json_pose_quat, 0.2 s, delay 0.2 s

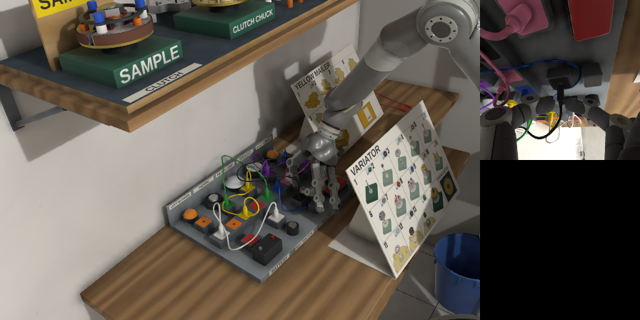R 626 16 934, 33 42 -85, -80 60 -2, 14, tips 0 -19 158, 30 124 157, 0 18 160, -30 125 157. Base. Camera 293 1013 1739, 38 -74 -55, -91 -41 -8
{"arm": {"position": [0.626, 0.016, 0.934], "rotation": [0.252, -0.432, 0.858, 0.117], "gripper": 0.014, "thumb": [0.000, -0.019, 0.158], "index": [0.030, 0.124, 0.157], "middle": [0.000, 0.018, 0.160], "ring": [-0.030, 0.125, 0.157]}, "base": [0.000, 0.000, 0.000]}

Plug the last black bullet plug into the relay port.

{"arm": {"position": [0.625, 0.017, 0.936], "gripper": 0.000, "thumb": [0.000, -0.013, 0.158], "index": [0.030, 0.124, 0.156], "middle": [0.000, 0.009, 0.160]}}
